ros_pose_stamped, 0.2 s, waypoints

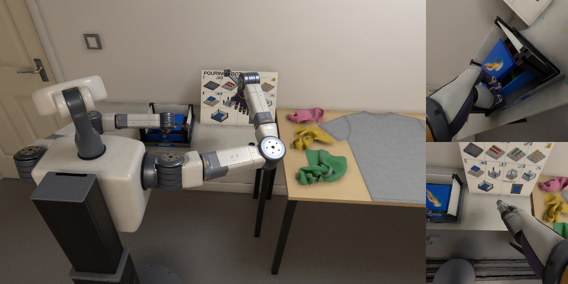R 541 -391 1054, -24 48 -84, 85 -31 -42, 29, tips 55 104 74, 26 141 100, 4 153 102, -18 145 98, -40 123 85. L 611 -60 866, 8 30 -95, -99 -9 -11, 2, tips 14 -37 125, 24 -53 126, 5 -55 125, -10 -43 56, -22 -41 51. Base. Camera -581 -413 1846, 76 7 -65, 8 -100 -1
right_pose: {position: {x: 0.5407, y: -0.3910, z: 1.0538}, orientation: {x: -0.809, y: -0.517, z: -0.030, w: 0.280}}
right_gripper: {position: 0.0286}
right_thumb: {thumb_x: 0.0552, thumb_y: 0.1036, thumb_z: 0.0742}
right_index: {index_x: 0.0264, index_y: 0.1408, index_z: 0.1004}
right_middle: {middle_x: 0.0041, middle_y: 0.1535, middle_z: 0.1020}
right_ring: {ring_x: -0.0180, ring_y: 0.1451, ring_z: 0.0978}
right_little: {little_x: -0.0395, little_y: 0.1225, little_z: 0.0849}
left_pose: {position: {x: 0.6107, y: -0.0603, z: 0.8657}, orientation: {x: -0.734, y: 0.662, z: 0.073, w: 0.138}}
left_gripper: {position: 0.0019}
left_thumb: {thumb_x: 0.0138, thumb_y: -0.0371, thumb_z: 0.1245}
left_index: {index_x: 0.0240, index_y: -0.0529, index_z: 0.1259}
left_middle: {middle_x: 0.0055, middle_y: -0.0551, middle_z: 0.1250}
left_ring: {ring_x: -0.0100, ring_y: -0.0432, ring_z: 0.0563}
left_little: {little_x: -0.0217, little_y: -0.0414, little_z: 0.0510}
base: {forward: 0.0000, left: 0.0000, turn_left: 0.000}

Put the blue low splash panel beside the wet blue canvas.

right_pose: {position: {x: 0.5409, y: -0.3910, z: 1.0539}, orientation: {x: -0.809, y: -0.517, z: -0.030, w: 0.280}}
right_gripper: {position: 0.0285}
right_index: {index_x: 0.0270, index_y: 0.1433, index_z: 0.0971}
right_middle: {middle_x: 0.0041, middle_y: 0.1526, middle_z: 0.1028}
right_ring: {ring_x: -0.0181, ring_y: 0.1452, ring_z: 0.0979}
left_pose: {position: {x: 0.6107, y: -0.0603, z: 0.8837}, orientation: {x: -0.733, y: 0.662, z: 0.073, w: 0.138}}
left_gripper: {position: 0.0138}
left_thumb: {thumb_x: 0.0148, thumb_y: -0.0312, thumb_z: 0.1245}
left_index: {index_x: 0.0250, index_y: -0.0649, index_z: 0.1269}
left_middle: {middle_x: 0.0055, middle_y: -0.0611, middle_z: 0.1250}
left_ring: {ring_x: -0.0100, ring_y: -0.0422, ring_z: 0.0583}
left_little: {little_x: -0.0217, little_y: -0.0404, little_z: 0.0530}
